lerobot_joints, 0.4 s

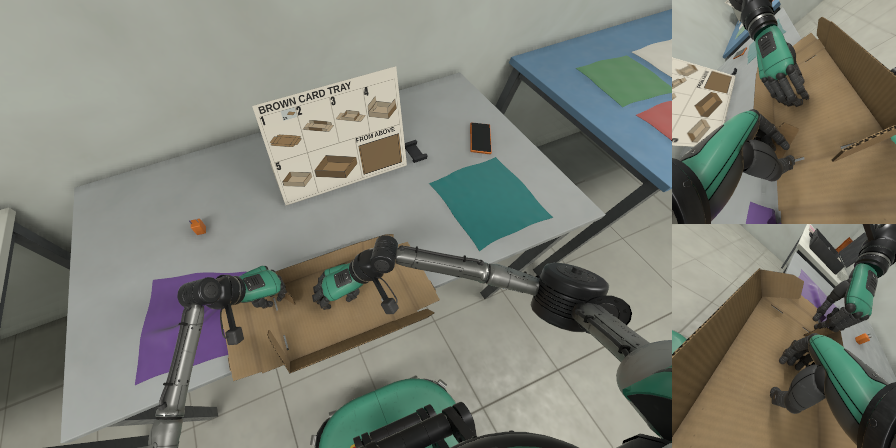R joints 49 24 -69 86 71 -54 -36, 435 49 817, 1 1 -100, 11 99 1, 43, tips 15 21 123, 21 76 125, 4 83 125, -12 81 122, -27 83 109. L joints 34 43 -35 85 82 -71 -60, 484 200 848, -1 0 -100, -23 97 0, 3, tips 15 -34 124, 16 -60 126, 6 -44 74, -10 -40 66, -22 -39 60. Torso joints 313. Base. Camera 201 111 1601, 49 -15 -86, -34 -94 -4
{"right_j1.pos": 48.7, "right_j2.pos": 23.8, "right_j3.pos": -68.7, "right_j4.pos": 85.6, "right_j5.pos": 70.8, "right_j6.pos": -54.3, "right_j7.pos": -35.9, "right_grip.pos": 45, "right_thumb_x.pos": 15.2, "right_thumb_y.pos": 21.1, "right_thumb_z.pos": 123.3, "right_index_x.pos": 21.2, "right_index_y.pos": 75.9, "right_index_z.pos": 125.3, "right_middle_x.pos": 4.1, "right_middle_y.pos": 83.2, "right_middle_z.pos": 125.5, "right_ring_x.pos": -12.4, "right_ring_y.pos": 80.9, "right_ring_z.pos": 121.5, "right_little_x.pos": -27.2, "right_little_y.pos": 82.8, "right_little_z.pos": 109.2, "left_j1.pos": 33.9, "left_j2.pos": 42.5, "left_j3.pos": -35.2, "left_j4.pos": 85.3, "left_j5.pos": 81.9, "left_j6.pos": -71.5, "left_j7.pos": -59.7, "left_grip.pos": 3, "left_thumb_x.pos": 15.0, "left_thumb_y.pos": -33.7, "left_thumb_z.pos": 124.1, "left_index_x.pos": 15.5, "left_index_y.pos": -59.6, "left_index_z.pos": 125.8, "left_middle_x.pos": 6.1, "left_middle_y.pos": -43.8, "left_middle_z.pos": 74.2, "left_ring_x.pos": -9.7, "left_ring_y.pos": -39.9, "left_ring_z.pos": 66.1, "left_little_x.pos": -21.5, "left_little_y.pos": -39.2, "left_little_z.pos": 59.9, "t1.pos": 313.3, "forward.pos": 0.0, "left.pos": 0.0, "turn_left.pos": 0.0}

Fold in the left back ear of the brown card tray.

{"right_j1.pos": 48.4, "right_j2.pos": 23.5, "right_j3.pos": -69.3, "right_j4.pos": 84.2, "right_j5.pos": 70.6, "right_j6.pos": -54.5, "right_j7.pos": -36.3, "right_grip.pos": 40, "right_thumb_x.pos": 16.1, "right_thumb_y.pos": 21.0, "right_thumb_z.pos": 124.1, "right_index_x.pos": 20.9, "right_index_y.pos": 77.6, "right_index_z.pos": 125.2, "right_middle_x.pos": 4.1, "right_middle_y.pos": 71.5, "right_middle_z.pos": 124.9, "right_ring_x.pos": -12.4, "right_ring_y.pos": 80.8, "right_ring_z.pos": 120.8, "right_little_x.pos": -27.3, "right_little_y.pos": 82.9, "right_little_z.pos": 108.4, "left_j1.pos": 35.9, "left_j2.pos": 39.8, "left_j3.pos": -36.5, "left_j4.pos": 83.7, "left_j5.pos": 80.2, "left_j6.pos": -71.5, "left_j7.pos": -58.4, "left_grip.pos": 3, "left_thumb_x.pos": 15.0, "left_thumb_y.pos": -33.6, "left_thumb_z.pos": 124.1, "left_index_x.pos": 15.4, "left_index_y.pos": -60.7, "left_index_z.pos": 125.4, "left_middle_x.pos": 6.1, "left_middle_y.pos": -43.8, "left_middle_z.pos": 74.1, "left_ring_x.pos": -10.5, "left_ring_y.pos": -39.9, "left_ring_z.pos": 65.9, "left_little_x.pos": -20.5, "left_little_y.pos": -39.2, "left_little_z.pos": 59.6, "t1.pos": 312.9, "forward.pos": -0.1, "left.pos": 0.0, "turn_left.pos": 0.0}
